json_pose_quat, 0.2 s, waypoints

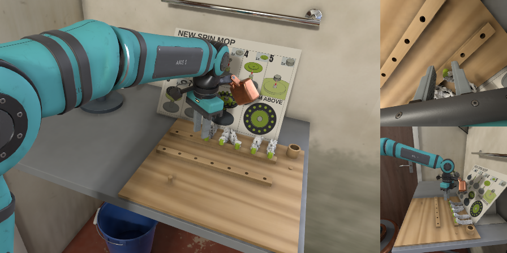R 735 -170 64, 0 0 -100, 64 77 0, 28. Camera 53 -305 545, 80 20 -56, 28 -96 7
{"arm": {"position": [0.735, -0.170, 0.064], "rotation": [0.002, -0.338, -0.941, 0.001], "gripper": 0.028}}

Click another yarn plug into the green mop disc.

{"arm": {"position": [0.742, -0.175, 0.040], "rotation": [0.001, -0.338, -0.941, 0.001], "gripper": 0.025}}
